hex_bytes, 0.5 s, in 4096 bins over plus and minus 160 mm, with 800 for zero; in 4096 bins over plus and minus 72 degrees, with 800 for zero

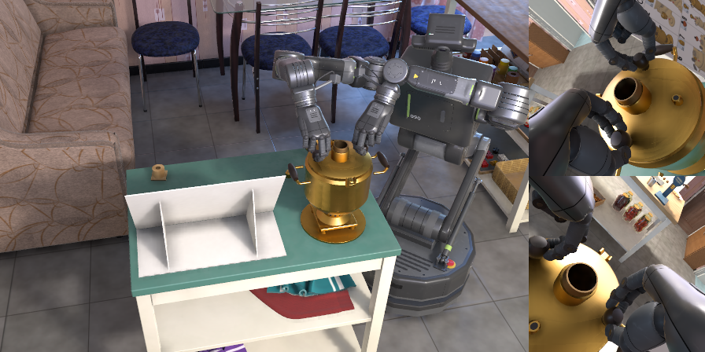R 149 983 1307, 0 100 0, 38 0 -92, 17, tips 11 31 124, 24 61 125, 6 64 125, -11 43 56, -22 41 51. L 282 983 1336, 0 100 0, 61 0 79, 17, tips 16 -31 124, 23 -63 125, 5 -63 124, -10 -43 56, -22 -41 51. Base. Camera 1975, 0 63 77, 100 0 0

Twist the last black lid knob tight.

8027F6813802802849FE88128197F07FF7F47F97F77F17FA8008008008008008008037FC8048007FA851FBF8007E57F380380E7F7800800800800800800800800800800800800
